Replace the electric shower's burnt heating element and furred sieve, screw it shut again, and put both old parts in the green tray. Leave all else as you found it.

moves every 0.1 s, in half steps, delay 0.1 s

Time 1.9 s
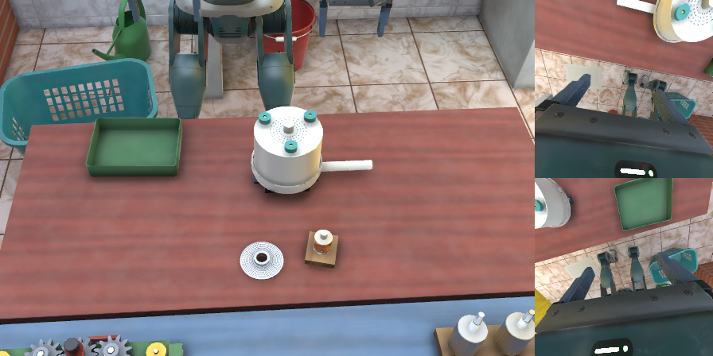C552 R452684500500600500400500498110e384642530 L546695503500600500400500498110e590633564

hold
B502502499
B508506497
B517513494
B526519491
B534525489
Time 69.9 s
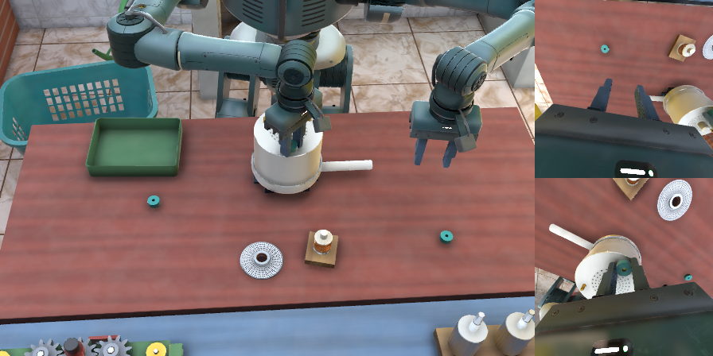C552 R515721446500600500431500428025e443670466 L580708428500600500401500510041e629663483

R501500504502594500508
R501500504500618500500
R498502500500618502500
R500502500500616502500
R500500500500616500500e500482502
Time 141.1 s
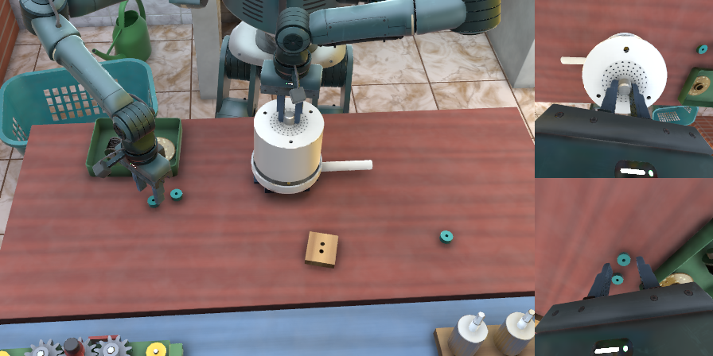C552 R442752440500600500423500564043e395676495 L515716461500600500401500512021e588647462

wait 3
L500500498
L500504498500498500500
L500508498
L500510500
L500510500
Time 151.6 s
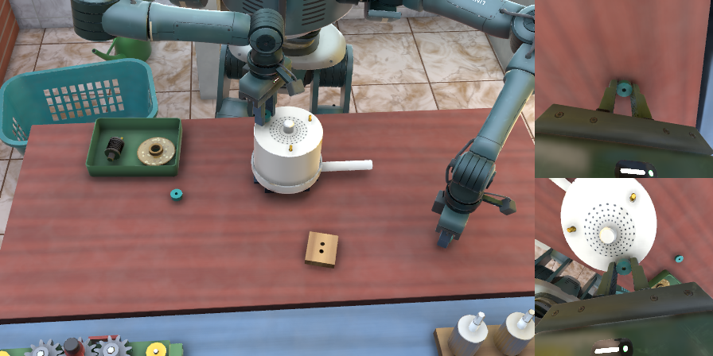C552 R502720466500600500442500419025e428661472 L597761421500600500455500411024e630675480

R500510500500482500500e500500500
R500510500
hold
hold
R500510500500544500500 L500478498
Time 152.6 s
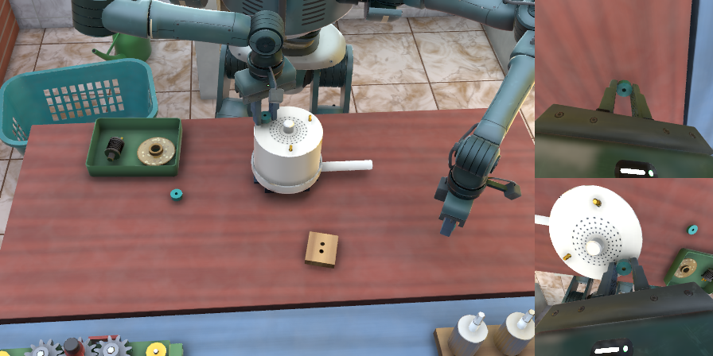C552 R502721466500600499406500465025e428658473 L596749421500600500461499408024e631670483

R500510500500620500500 L472430511500464500500
R500508500500620500500 L472432511500462500500
R500508500500620500500e508476506 L472432511500462500500
R500508500500620500500 L472432511500462500500
R500508500500620500500 L472430511500462500500
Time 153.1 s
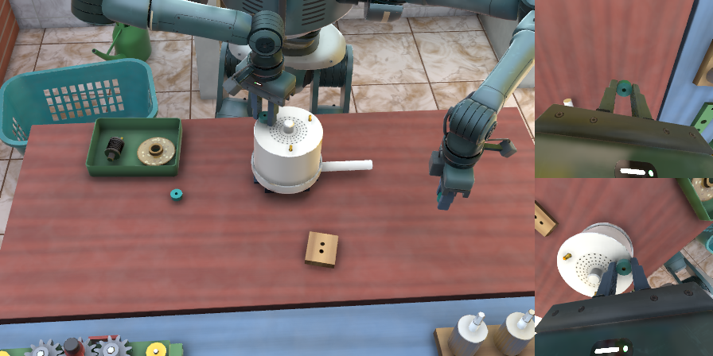C552 R502721466500600499430500571025e429651475 L588729425500600499495499400024e631663485

R500508500500620500500 L472432511500464500500
R500508500500620500500e508474508 L472434511500464500500
R500508500500620500500e511470510 L474438510500466500500
R500508500500620500500e513470511 L479450507500472500500
R500508500498620500500 L487466505502474500500
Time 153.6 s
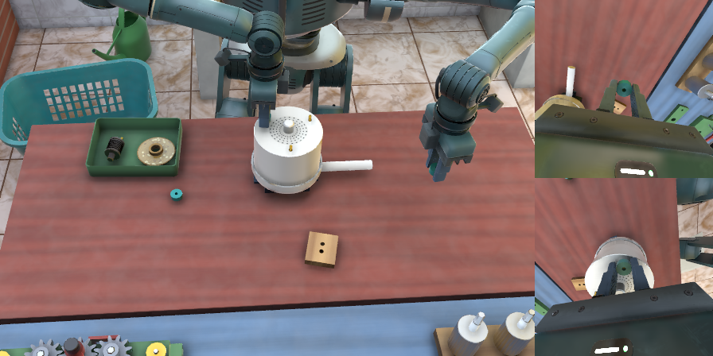C552 R502721466500600500527500596025e431644477 L581711428500600499527499404024e629656485

R500508500498620500500 L492484502500448500500e494484501
R500508500500620500500 L498494499498414500500e494484501
R500508500500618500500 L500502500498396500500
R500508498500618500500 L501502498500390502500
R500508498500620500500 L500502498500390500500e497488503
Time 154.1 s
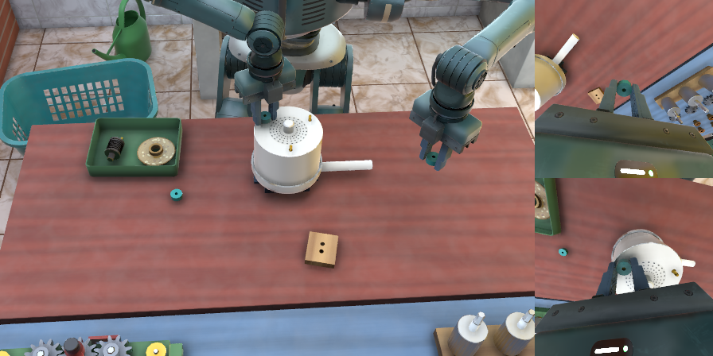C552 R502721466500600500597500526025e435637481 L580708428500600500579500439024e628653485

R500508498500622500500e527462520 L500500498498390500500
R500508498500620500500 L500500500498392500500
R500508498500604500510 L502502500498396500500
R500508498500526500508 L500500498500418500500
R500504498500442500500 L500500498500446500500e501506498
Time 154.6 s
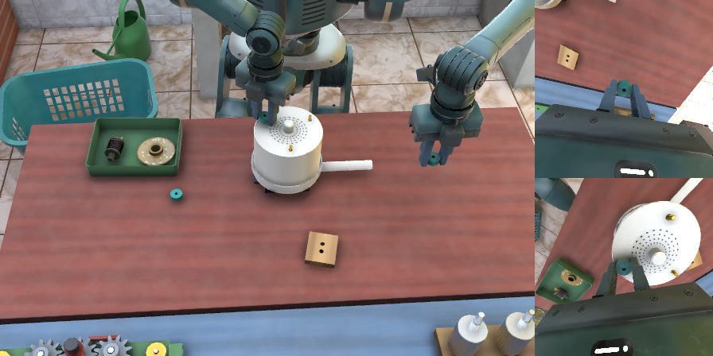C552 R502722466500600500577500436033e440630485 L580708428500600500596500529024e627651486

R500500500500394500500 L500500500500474500500
R500500500500384500500
R500500500500382500500
R500500500500384500500e484530485 L500500500500500500500
R500500500500384500500
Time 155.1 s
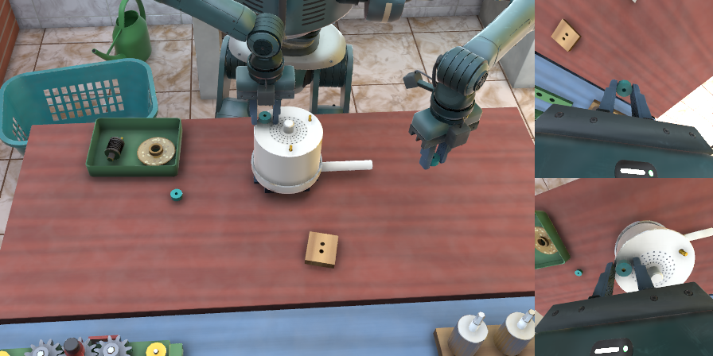C552 R502722466500600500597500524033e434639479 L580708428500600500590500544024e627652485

R500500500500384500500
R500500500500384500500
R500502500500382500500e489526488
R500500500500384500500
R500500500500384500500
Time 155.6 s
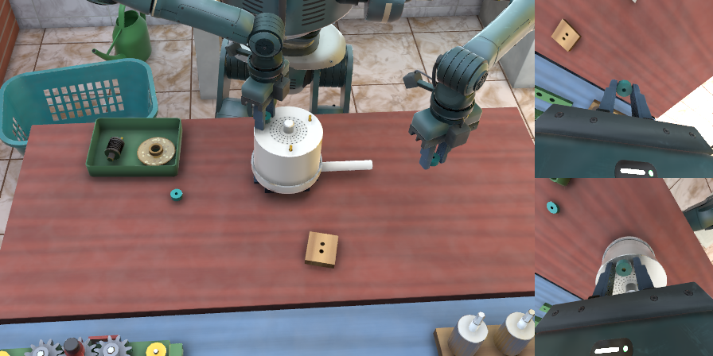C552 R502722466500600500528501596033e431647476 L580708428500600500590500545024e627652485

R500500500500384500500
R500500500500382500500e492526492
R500500500500382500500
R500502500502384500500e495518495
R500500500502384500500
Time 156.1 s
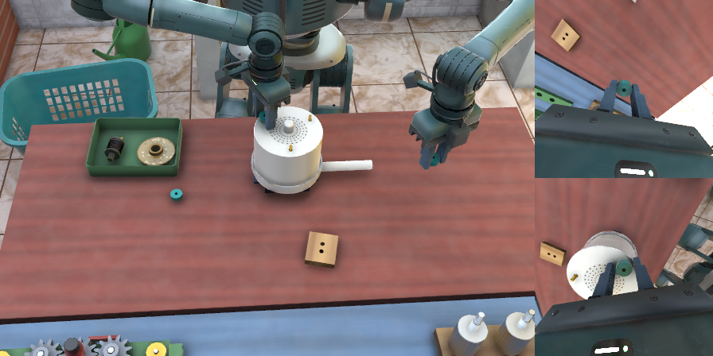C552 R502722466500600499431501573033e429653474 L580708428500600500590500545024e627652485

R500500500500382500500
R500500500500382500500
R500502500500384500500
R502500500500384500500e501514496
R500500500500382500500
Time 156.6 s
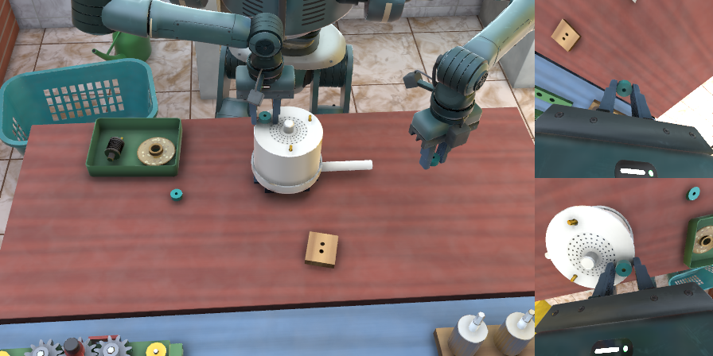C552 R502722466500600500403500477033e428659472 L580708428500600500590500545024e627652485

R500500500500382500500
R500500500500392500500
R500500500500430500500
R500500500500472500500
R500500500
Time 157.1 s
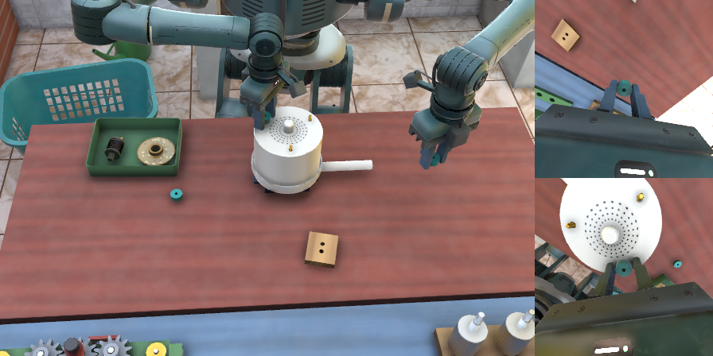C552 R502722466500600500450500413033e427663472 L580708428500600500590500545024e627652485

hold
R500500500500508500485
R500500500500546500500e503484503
R500500500500588500500
R500500500500612500500
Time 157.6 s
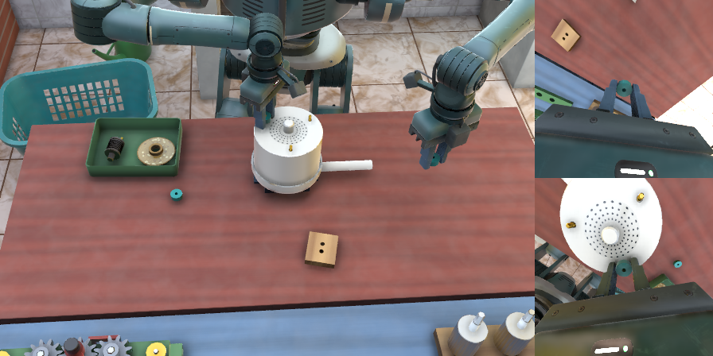C552 R502722466500600500434500425025e428661472 L580708428500600500590500545024e627652485

R500500500500616500500
R500500500500616500491
R500500500500618500500e505478505
R500500500500616502500
R500500500500618502500
